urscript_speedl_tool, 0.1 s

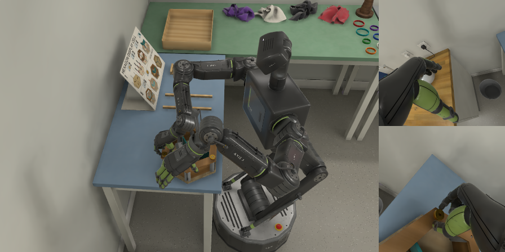R -151 1241 947, 0 100 0, -100 0 9, 16, tips 15 24 124, 15 66 125, 7 45 69, -10 41 63, -21 40 56. L -64 920 618, 1 100 0, 97 -1 26, 96, tips 15 12 123, 21 -106 124, 4 -106 125, -13 -107 122, -28 -104 102. Base. Camera 2207, -2 75 67, 100 3 0

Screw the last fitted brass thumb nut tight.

speedl(in_tool([0.000, 0.000, 0.000, 0.00, 0.00, 0.00]), a=5) # right
rq_move(213) # right
set_thumb([-0.066, 0.025, -0.001]) # right
set_index([0.060, -0.017, -0.001]) # right
set_middle([0.000, 0.000, 0.000]) # right
set_ring([0.000, 0.000, 0.000]) # right
set_little([0.000, 0.000, 0.000]) # right
speedl(in_tool([0.000, 0.000, 0.000, 0.00, 0.00, 0.00]), a=5) # left
rq_move(0) # left
set_thumb([0.000, 0.000, 0.000]) # left
set_index([0.000, 0.000, 0.000]) # left
set_middle([0.000, 0.000, 0.000]) # left
set_ring([0.000, 0.000, 0.000]) # left
set_little([0.000, 0.000, 0.000]) # left
set_base([0.000, 0.000, 0.00])
